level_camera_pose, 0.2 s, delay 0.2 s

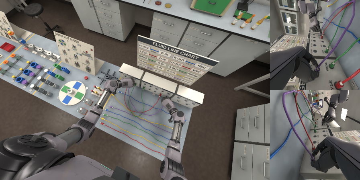R 270 866 248, 26 65 71, -82 -24 52, 0, tips 12 37 124, 21 58 125, 5 45 63, -12 43 56, -28 40 51. L -24 802 391, 34 67 66, -94 22 26, 1, tips 12 -35 124, 21 -56 125, 5 -45 62, -12 -43 55, -28 -40 51. Base. Camera 924, 0 93 36, 100 0 0
R567716312526565571418476552000t500500500i500500500m500500500r500500500l500500500 L494700348534567566406522526001t500500500i500500500m500500500r500500500l500500500 B500500500

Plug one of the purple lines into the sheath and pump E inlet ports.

R567716311526565571418476552000t508513496i499487495m500500499 L496700350535566566406523526000t507470487i498526486
